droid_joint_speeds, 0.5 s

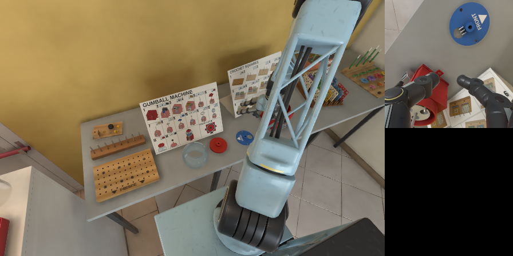R joints 43 34 -3 120 5 15 -94, 486 -434 139, 13 -14 -98, 73 69 0, 30, tips 0 -29 176, 30 125 157, 0 25 178, -30 123 158. Torso joints 627. Base. Camera 10 176 920, 56 -23 -80, -38 -93 0

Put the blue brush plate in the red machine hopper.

[0.62, 0.10, 0.63, 0.27, -0.23, -0.40, -0.60, 0.79, 0.000, 0.000, 0.000, 0.000, 0.000, 0.000, 0.000, 0.000, 0.000, 0.000, 0.003, -0.001, 0.000, 0.000, 0.000, 0.000]
